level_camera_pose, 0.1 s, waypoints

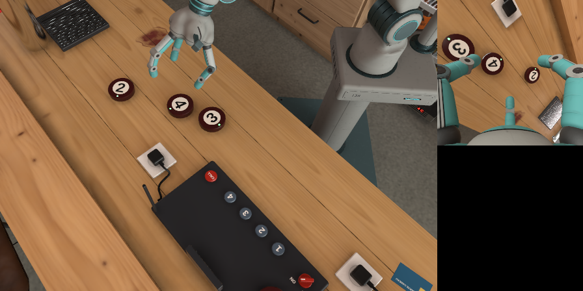R -116 753 646, -39 87 -29, -86 -23 46, 120, tips 0 -72 179, 60 34 179, -60 34 179. Camera 926, 0 88 48, 100 0 0
R471688411461587471414477546120t500500500i500500500m500500500

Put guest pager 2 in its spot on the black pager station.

R460694415451581468418471550105t500507500i486492499m514492499
